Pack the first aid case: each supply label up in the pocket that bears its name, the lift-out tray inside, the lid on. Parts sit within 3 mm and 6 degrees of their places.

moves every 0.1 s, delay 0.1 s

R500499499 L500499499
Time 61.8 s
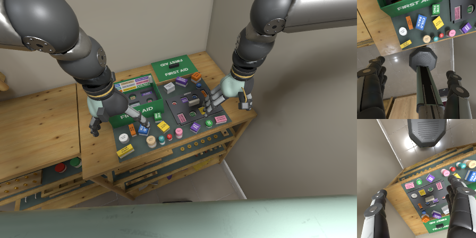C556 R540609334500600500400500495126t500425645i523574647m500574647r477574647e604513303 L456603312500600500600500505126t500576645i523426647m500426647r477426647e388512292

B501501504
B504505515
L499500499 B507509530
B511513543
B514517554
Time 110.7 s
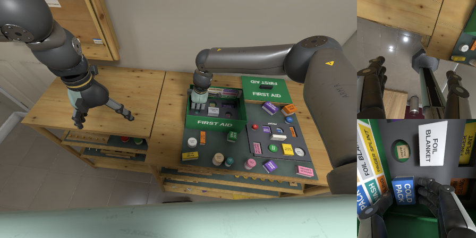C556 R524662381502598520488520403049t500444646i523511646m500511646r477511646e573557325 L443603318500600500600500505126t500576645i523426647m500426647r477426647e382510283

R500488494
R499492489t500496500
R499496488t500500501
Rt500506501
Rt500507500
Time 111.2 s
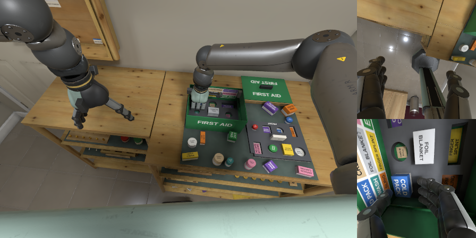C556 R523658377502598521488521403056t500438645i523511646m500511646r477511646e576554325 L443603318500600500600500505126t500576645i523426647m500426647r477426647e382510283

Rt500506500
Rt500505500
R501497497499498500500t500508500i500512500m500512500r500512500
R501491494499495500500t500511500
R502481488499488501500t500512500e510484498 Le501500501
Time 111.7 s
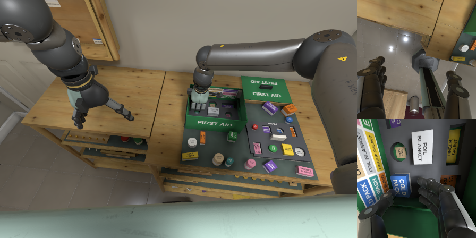C557 R523657376502598520489520403049t500447645i523513647m500513646r477513646e577553324 L443603318500600500600500505126t500576645i523426647m500426647r477426647e382510283

R503469481498480501500t500513500
R504463475496474500500t500512500
R504464471495469499500t500512500
R504471469495465499500t500512500
R504482468495465499500t500512500
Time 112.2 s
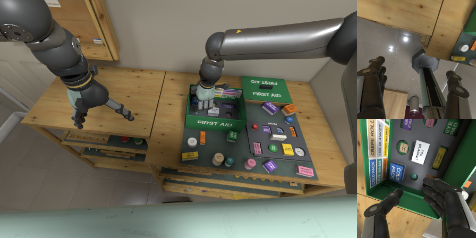C556 R524642366495599515529515406042t500464645i523523647m500523646r477523646e586540321 L443602318500600500600500505126t500576645i523426647m500426647r477426647e381509283

R503491468495465498500t500507498i500496499m500496499r500496499
R503497468496465497500t500501500i500500501m500499500r500500501e501488497
R503499468496465497500t500502500i500501500r500501500
R503499468497465496500t500506499i500498500m500498500r500498500
R503502470498467496500t500517495i500492497m500493498r500492497
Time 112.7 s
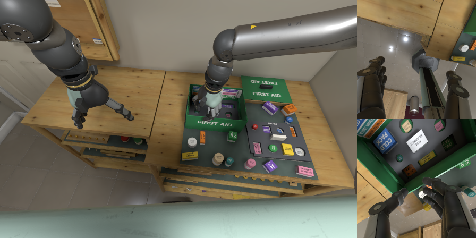C556 R526637348494600503583507444031t500473645i523522647m500522646r477522647e591533318 L443602318500600500600500505126t500576645i523426647m500426647r477426647e382509283

R502509473498471497500t500501500i500501500m500501500r500501500
R502518480498478498500
R501528486499486498500
R501533493500493499500
R501533497e492519506
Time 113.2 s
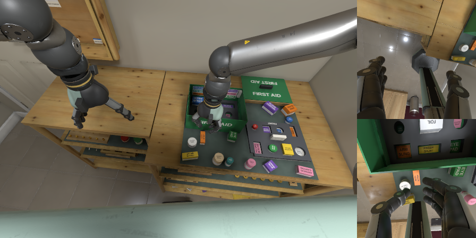C556 R527645336499600498599500489027t500477644i523522646m500521646r477522646e588534320 L443602319500600500600500505126t500576645i523426647m500426647r477426647e382509283

R501528498
R500518499
R500508499
R501503498
hold
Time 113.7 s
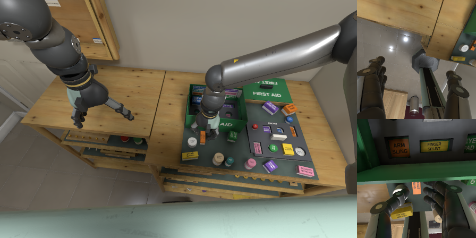C556 R527657335500600498600500491029t500476645i523522647m500522646r477523646e586541322 L443602318500600500600500505126t500576645i523426647m500426647r477426647e382509283

R500499499
hold
hold
R500503499501500500500
R500507499
R500512499501500500500
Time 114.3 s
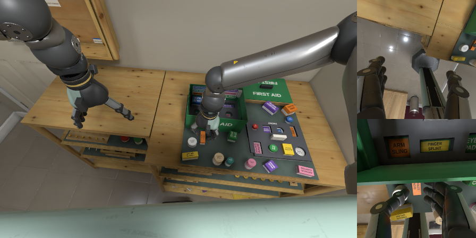C556 R527659335500600499600500491029t500476645i523522647m500522646r477523646e586542322 L443602318500600500600500505126t500576645i523426647m500426647r477426647e382509283

R500516499e499515502
R501514498501499500500e502517501
R501510499e503515499 Le501500502
hold
hold
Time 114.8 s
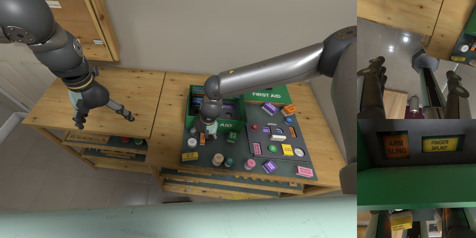C556 R527666335500600500600500491029t500476645i523522647m500522646r477523646e585550322 L443603318500600500600500505126t500576645i523426647m500426647r477426647e382509283

R500498499
hold
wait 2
Rt500503500i500497500m500498500r500497500
Rt500506500i500495500m500496500r500496500
Rt500504500r500495500
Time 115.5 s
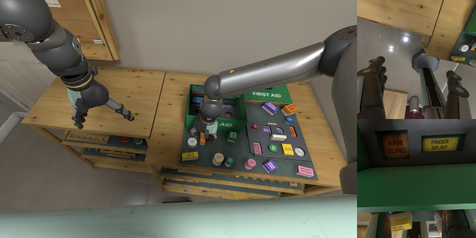C556 R527666335500600500600500491028t500476645i523522647m500522646r477522646e586550322 L443603318500600500600500505126t500576645i523426647m500426647r477426647e382510283

Rt500504500i500495500m500496500r500495500
Rt500504500i500495500m500496500r500495500
Rt500499500
Rt500501500i500499500m500501500r500499500
Rt500508497i500496498m500498499r500497498
Rt500516494i500493497m500494498r500494497
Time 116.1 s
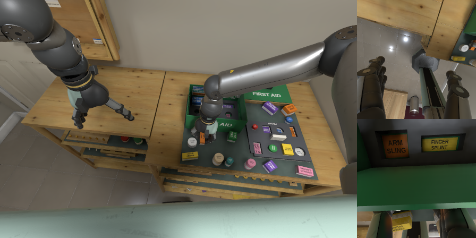C556 R527666335500600500600500491020t500479645i523516647m500517646r477516647e586550322 L443603318500600500600500505126t500576645i523426647m500426647r477426647e382510283

Rt500520492i500491496m500491497r500491496
R500496499t500518493i500490497r500490497
R501490499i500490496m500491497
R501480499
R501467500
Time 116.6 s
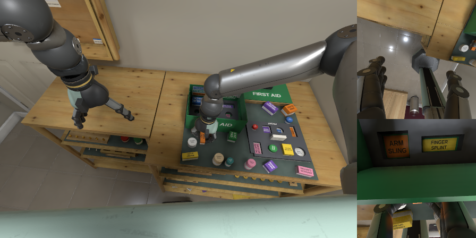C556 R527664335500600500600500491017t500482644i523516647m500517646r477517646e586549322 L443603318500600500600500505126t500576645i523426647m500426647r477426647e382510283

R503457500500503500500
R508450500500507500500
R517453500500513500500
R528463501500522500500
R537475502500529500500
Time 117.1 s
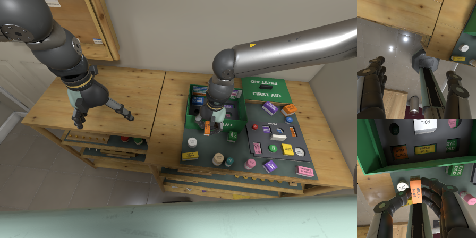C556 R531642336499600501598501480017t500482644i523516646m500516646r477517646e595536317 L443603318500600500600500505126t500576645i523426647m500426647r477426647e382510283

R543487503499534500500e533496479
R544496503499536500500e531501479
R545498504500537499500e531506478
R545499503500536499500e529505477
R545499502500536499500
